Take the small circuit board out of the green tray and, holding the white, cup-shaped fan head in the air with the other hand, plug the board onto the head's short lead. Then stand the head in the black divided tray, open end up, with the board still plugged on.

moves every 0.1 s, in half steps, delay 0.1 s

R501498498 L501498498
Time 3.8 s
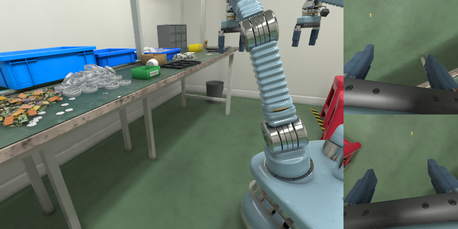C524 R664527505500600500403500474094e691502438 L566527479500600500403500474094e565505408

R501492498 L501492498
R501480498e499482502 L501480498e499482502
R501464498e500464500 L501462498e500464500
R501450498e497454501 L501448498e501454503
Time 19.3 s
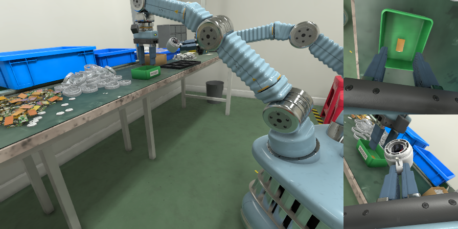C524 R507518486403507478479432570011e632511456 L470533462496600502413495549048e535504420

R501506503470512478500
R502506501469512477500
R502508501469512477500
R500508500470512480500
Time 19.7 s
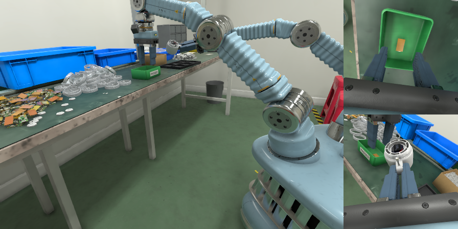C524 R507520487403519483476453585011e631510453 L471533462496600502413495549048e535504420

R499506502470512480500
R500504500473512481500
R503502499481508485500
R503502499487506490500
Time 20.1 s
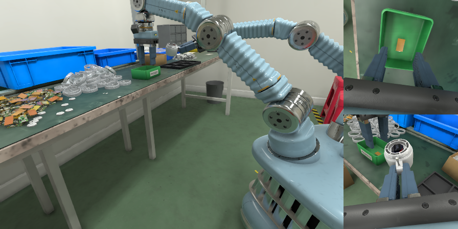C524 R506522487406530486478474594011e628511450 L470533462496600502413495549048e535504420

hold
hold
hold
L502510496499500497477
L500524496
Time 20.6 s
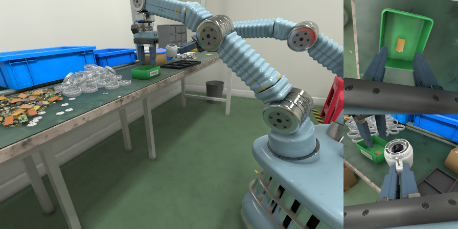C524 R506523487406532487479479595011e627512450 L471533462496600502413495549048e535504420

L498536495498502495500
L499538497498502495500
L501538498
L503528499498500499500
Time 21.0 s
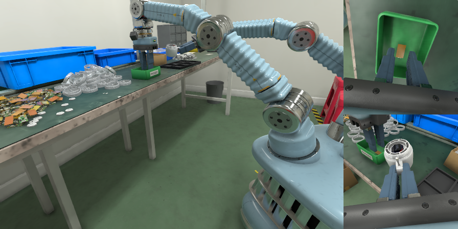C524 R506523487406532487479479595011e627512450 L470540462499600501413499549025e535504419

L503514497
hold
hold
hold
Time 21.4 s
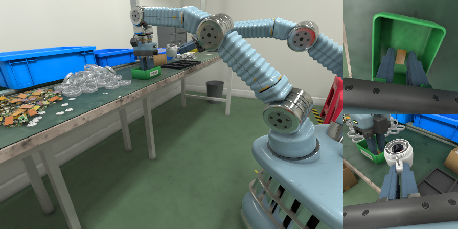C524 R506523487406532487479479595011e627512450 L470545462500600500413500549025e535503418

L503498499
L502504501
L502506501
L501504498
L503496499
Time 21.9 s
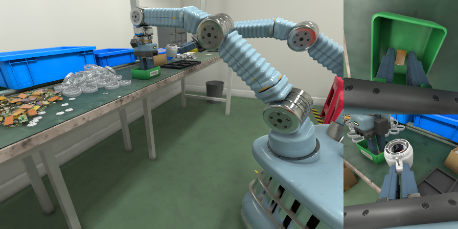C524 R506523487406532487479479595011e627512450 L470545462500600500413500549025e535503418

hold
hold
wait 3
L501496498500500500485
hold
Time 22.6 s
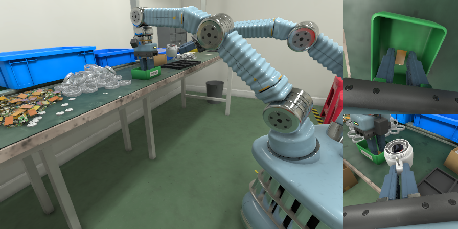C524 R506523487406532487479479595011e627512450 L470545462500600500413500549025e535503418

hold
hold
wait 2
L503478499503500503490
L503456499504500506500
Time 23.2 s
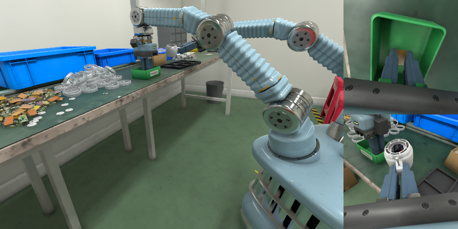C524 R506523487406532487479479595011e627512450 L470545462500600500413500549015e535503418

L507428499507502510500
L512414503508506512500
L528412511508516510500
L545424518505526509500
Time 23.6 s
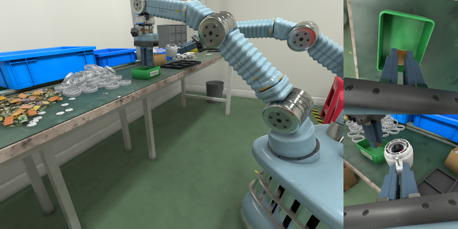C524 R506523487406532487479479595011e627512450 L471533462494600504414492551016e537501417

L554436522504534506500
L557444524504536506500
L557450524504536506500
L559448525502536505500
